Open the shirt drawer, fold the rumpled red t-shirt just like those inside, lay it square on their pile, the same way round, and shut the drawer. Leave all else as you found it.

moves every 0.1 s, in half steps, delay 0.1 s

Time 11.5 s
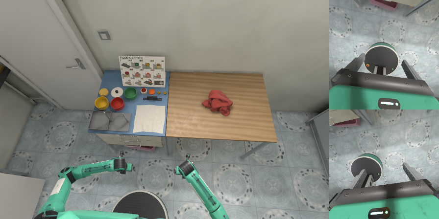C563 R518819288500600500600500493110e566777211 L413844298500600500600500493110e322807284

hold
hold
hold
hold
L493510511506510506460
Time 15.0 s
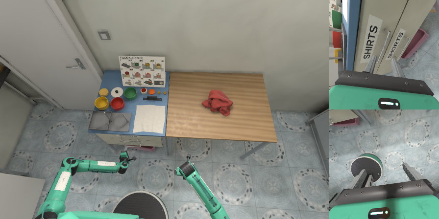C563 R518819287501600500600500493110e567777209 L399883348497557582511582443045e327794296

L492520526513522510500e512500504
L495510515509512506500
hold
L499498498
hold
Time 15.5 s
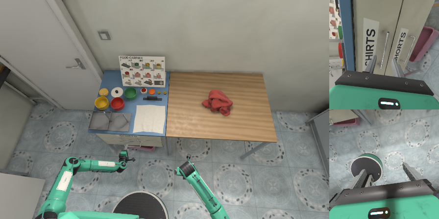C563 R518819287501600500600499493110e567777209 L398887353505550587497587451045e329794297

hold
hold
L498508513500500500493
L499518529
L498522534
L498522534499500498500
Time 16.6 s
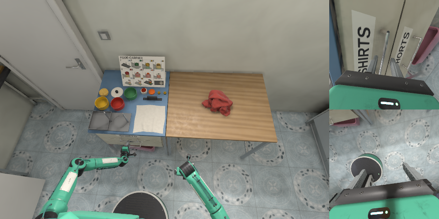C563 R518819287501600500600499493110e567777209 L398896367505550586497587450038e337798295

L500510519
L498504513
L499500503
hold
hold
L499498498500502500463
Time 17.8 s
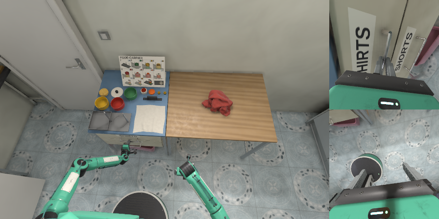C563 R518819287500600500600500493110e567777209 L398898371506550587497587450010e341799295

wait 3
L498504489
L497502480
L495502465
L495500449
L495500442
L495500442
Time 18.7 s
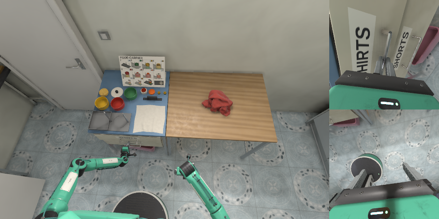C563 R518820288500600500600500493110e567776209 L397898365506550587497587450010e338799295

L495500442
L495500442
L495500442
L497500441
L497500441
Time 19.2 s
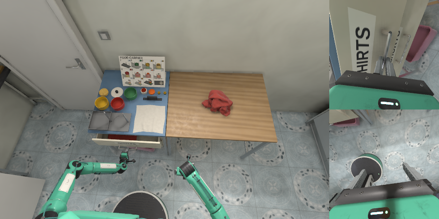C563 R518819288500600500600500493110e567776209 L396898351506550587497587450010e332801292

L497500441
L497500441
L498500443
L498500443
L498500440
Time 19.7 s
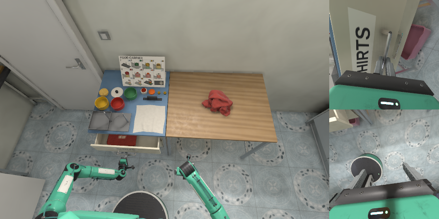C563 R518819288500600500600500493110e567776209 L395897339506550587497587450010e327803289

L497500438
L498500440
L498500440
L498500440
L498500440
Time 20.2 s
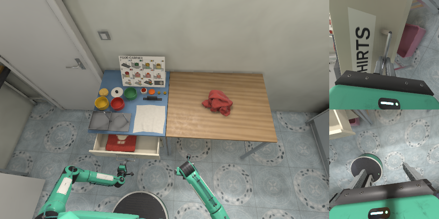C563 R518819288501600500600499493110e567776209 L395897326506550587497587450010e324806284

L500500439
L500500439
L499500437
L500500439
L501500441
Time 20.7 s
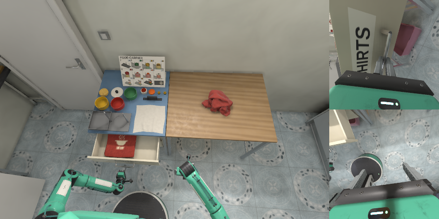C563 R518819288501600500600499493110e567776209 L394897313506550587497587451010e321809280

L501500452
L502500468
hold
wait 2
L504500483
L504500479
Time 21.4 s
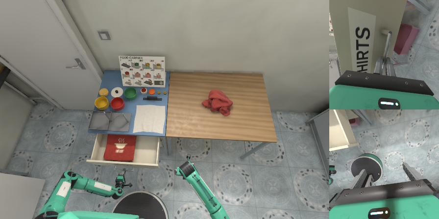C563 R518819287501600500600499493110e567777209 L393897306505549587497587451010e320811277

L503500475
L503500475
L503500475
L503500475
L503500475
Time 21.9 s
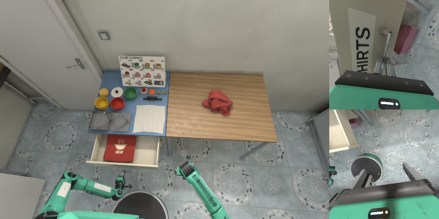C563 R518819287501600500600499493110e567776209 L393897304505549587497587451010e320812275

L503500475
L503500475
L503500475
L503500475
L503500475
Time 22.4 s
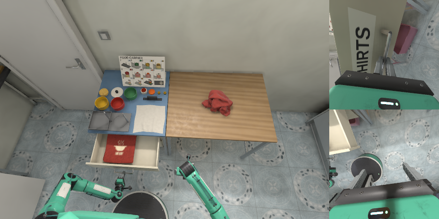C563 R518819288501600500600499493110e567776209 L393897301505549587497587451010e319813274

L503500475
L503500475
L503500475
L503500475
L503500475
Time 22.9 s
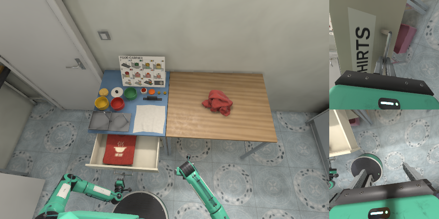C563 R518819287501600500600499493110e567776209 L393897298505549587497587451010e319814273

L503500475
L503500475
L505500474
L505500474
L505500474
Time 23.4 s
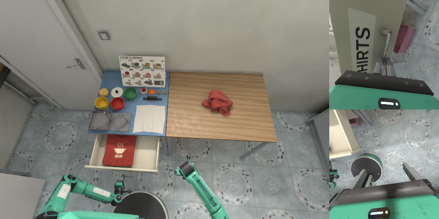C563 R518819288501600500600499493110e567777209 L392897295505549587497587451010e319815271

L503500475
L503500475
L503500475
L503500475
L503500475
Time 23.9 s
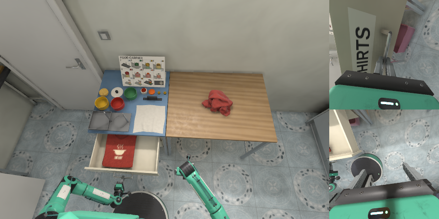C563 R518819287501600500600499493110e567777209 L392897291505549587497587451010e319816270

L503500475
L505500474
L503500475497502499500
L503500475
L503500475
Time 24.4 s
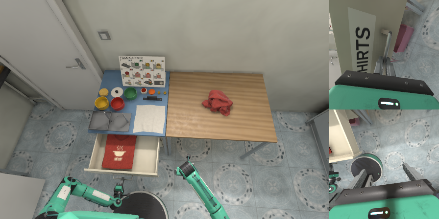C563 R518819287501600500600499493110e567777209 L392897288505549587497587451010e318816268

L503500475
L503500475
L503500475
L505500474
L505498474
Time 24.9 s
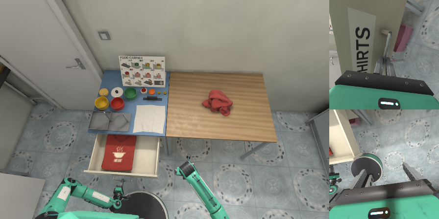C563 R518819287501600500600499493110e567777209 L392897285505549587497587451010e318817267

L505498474
L503498475
L504498476
L504498476
L504498476
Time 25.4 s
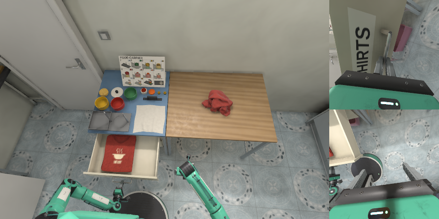C563 R518819288501600500600499493110e567777209 L391897282505550587497587450010e318818265

L503498475
L503498475
L503498475
L504498476
L504498476
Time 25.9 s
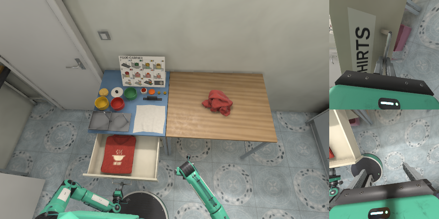C563 R518819287501600500600499493110e567777209 L391897279505550587497587450010e318819264

L504498476
L505498474
L505498474
L503498475
L504498476
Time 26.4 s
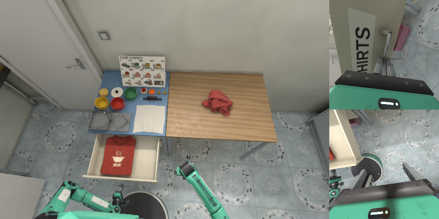C563 R518819288501600500600499493110e567777209 L391897276505550587497587450010e318820262

L504498476
L504498476
L505498474
L505498474
L505498474
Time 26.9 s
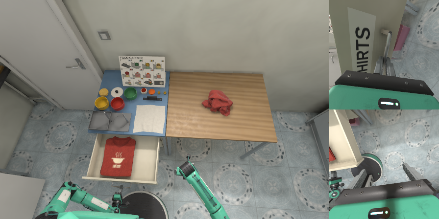C563 R518819288501600500600499493110e567777209 L391897273505550587497587450010e318820260

L504498476
L504498476
L504498476
L505498474
L505498474
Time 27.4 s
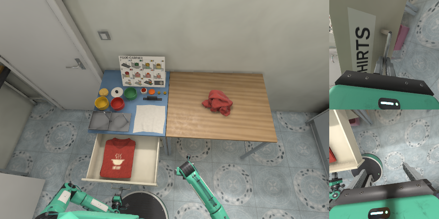C563 R518819288501600500600499493110e567777209 L390897270505550587497587450010e318821259

L505498474
L504498476
L505498481
hold
L506498487
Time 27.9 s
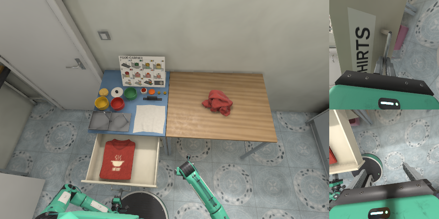C563 R518819287501600500600499493110e567777209 L390897267505550587497587450010e318822257

hold
L499498498500500500500
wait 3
L497500499
hold
hold
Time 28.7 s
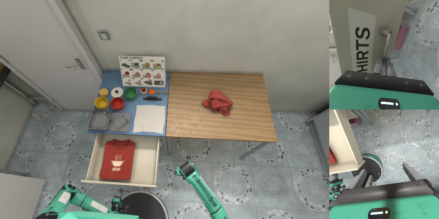C563 R518819287500600500600500493110e567777209 L390897267505550587497587450010e317822257

hold
L497500499500500500526
hold
hold
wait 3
L502480461499502498500e479508461
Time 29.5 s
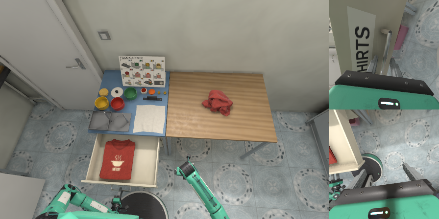C563 R518819287500600500600500493110e567777210 L390897267505550587497587450036e317822257

L503460428496500498500e460512428
L497448441490494495500e457502445
L494446478484490489500e460488485
L492446498479488485500e463480504
L493446500479486485500e465480508
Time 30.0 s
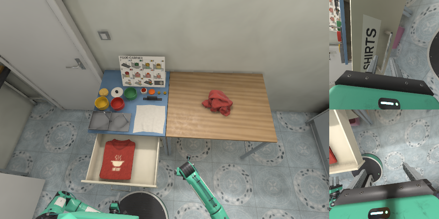C563 R518819287501600500600499493110e567777209 L390887256505556582502582444036e309822247

L493446497480486487500
L493446497480486487500
L492446495479488485500
L493446497477488486500
L493446497478486488500e476482507
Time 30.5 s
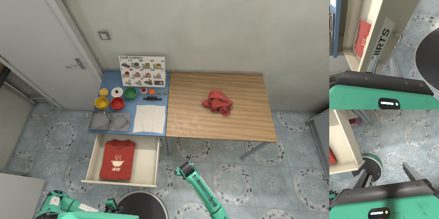C563 R518819287500600500600500493110e567777209 L388873256504572569521567429036e300817248

L494446501480486487500e480482510
L489456521484482489500e481482512
L485470540486476492500
L485476552488474491500
L483474553488474491500
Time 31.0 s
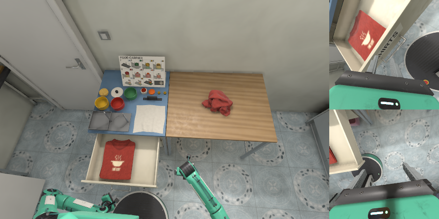C563 R518819287500600500600500493110e567777209 L386861261502583556539551423036e294812250

L481474554489476493500
L483474553489476493500
L485476552487474494500e493484523
L485474552486474492500e494482529
L485474552488476491500e493476535
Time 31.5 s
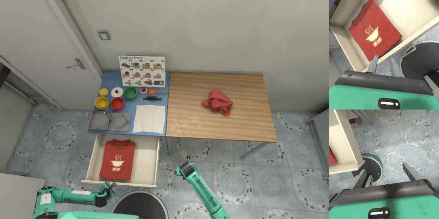C563 R518819287501600500600499493110e567777209 L382854276496589545560538430036e291808255

L485474552489476493500e493478530
L485474552489474493500e496482524
L484474550487474494500
L485472552487476494500
L485474552488476491500
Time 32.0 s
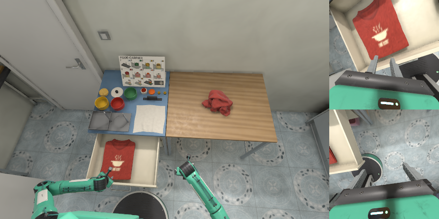C563 R518819287501600500600499493110e567777209 L378847290493594532578525443036e290803262

L485474552488474491500
L485474552489474493500
L487474551487476494500
R499498498 L487474551487476494500
L487472551488474491500
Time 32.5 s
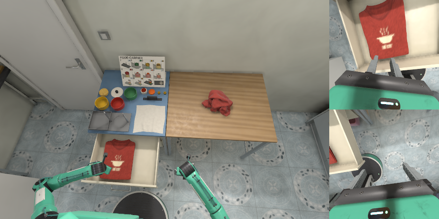C563 R518819287501600500600499493110e567777209 L374840305494598518591513460036e290800266

L487472551488474491500
L487472551489476493500
L487474551489476493500e510484527
L487474551487474494500e500468535
L487474548489476493500e502468534
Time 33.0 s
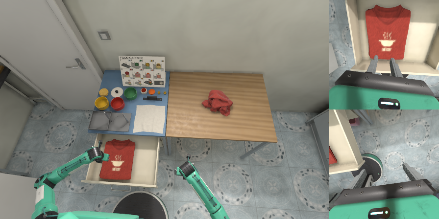C563 R518819287501600500600499493110e567777209 L371833319498600505598503482036e292797272

L492482529492486495500e502484518
Le501496506
hold
hold
hold
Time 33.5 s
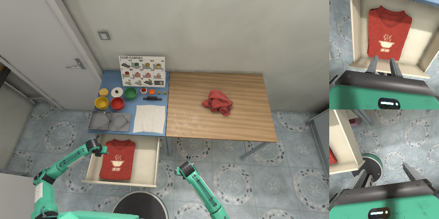C563 R518819287501600500600499493110e567777209 L370830326501600499600499493036e292793277

L497500499 B500496500
B501488500
B502479500
B502470500
B503463501
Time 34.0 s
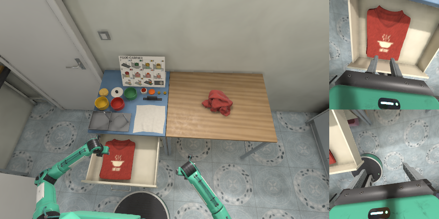C563 R522819288501600500600499493110e572777209 L373830326501600499600499493036e297793277

B504456501
B504450500
B505443500
B505439501
B505436501
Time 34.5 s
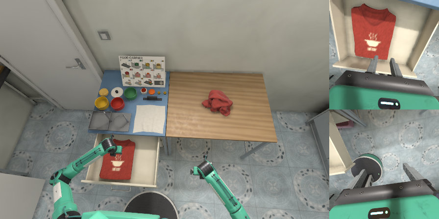C563 R547819288501600500600499493110e597777210 L399830326501600499600499493036e322793277

B506433501
B506430501
B506430500
B506431500
B506432501
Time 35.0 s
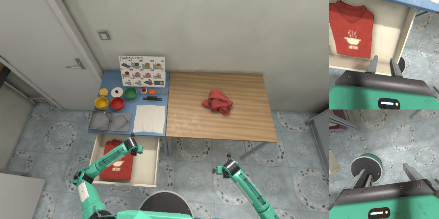C563 R585819289501600500600499493110e634777211 L436830327501600499600499493036e359793277

B505435501
B505439500
B505444500
B504449501
B503457501
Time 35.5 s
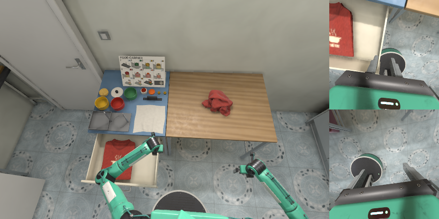C563 R619819290500600500600500494110e668777212 L471830327501600499600499494036e393793277

B503464500
B503471500
B502480500
B501489500
B501495500
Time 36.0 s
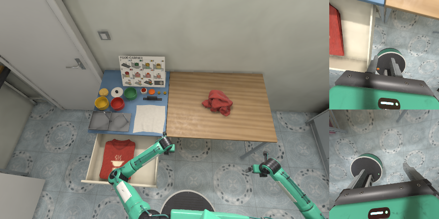C563 R637820290500600500600500494110e686777213 L489830328501600499600499494036e411793278

B505496500
B513492500
B521486500
B528481500
B534476500
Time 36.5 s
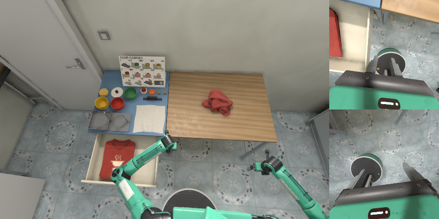C563 R641819295501600500600499494110e691777218 L492830332501600499600499494036e417793283

B540472500
B545468501
B550465501
B553463500
B555462499
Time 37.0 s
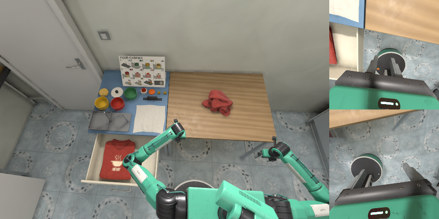C563 R659819317501600500600499494110e709777240 L510830354501600499600499494036e434793304

B557460500
B556461500
B555461500
B553462500
L498498497 B551464500
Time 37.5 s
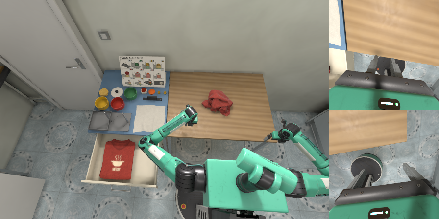C563 R682820346500600500600500494110e732777268 L534830383501600499600499494036e457793333

B548467500
B542471500
B536475500
B531479500
B523484500
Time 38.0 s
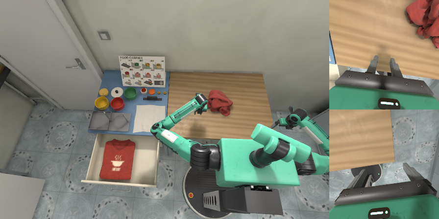C563 R701820370500600500600500494110e750776292 L552830407501600499600499494036e475793357

B516488500
B509493500
hold
hold
hold
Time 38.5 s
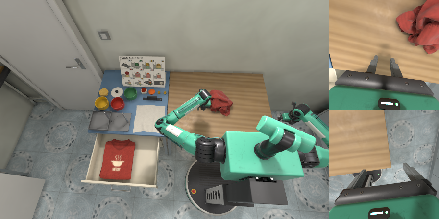C563 R707820377500600500600500494110e756776299 L558830414501600499600499494036e481793364

hold
hold
hold
hold
hold
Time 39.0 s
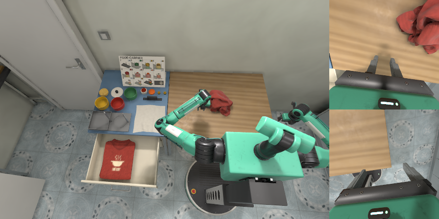C563 R707819377500600500600500494110e756777299 L558830414501600499600499494036e481793364

E509497
E532488
E563477
E587468
E593466
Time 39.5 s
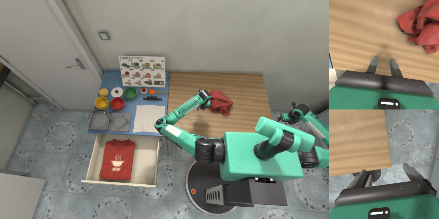C563 R707819377501600500600499494110e756777299 L558830414501600499600499494036e481793364

E576472
hold
hold
hold
hold
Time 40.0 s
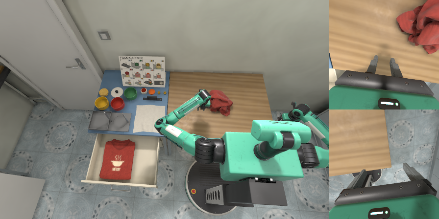C563 R707819377501600500600499494110e756777299 L558830414501600499600499494036e481793364

hold
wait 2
R467502514500500500480e484530535 L490494495500500500540
R436508532e474544570 L479488491500500500540
R423508541e474538586 L475486492500500500540
R424506539e473528584 L476488494500500500540
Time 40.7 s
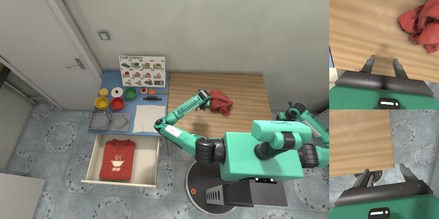C563 R700821380500600500600500494090e753781306 L556829413501600499600499494066e479792363

R426506537e471522584 L477486491500500500526
R426508537e469514582 L477484489
R424510537e467510582 L477484489
R424508537e461514579 L477486491
R424508539e459512577 L477486491
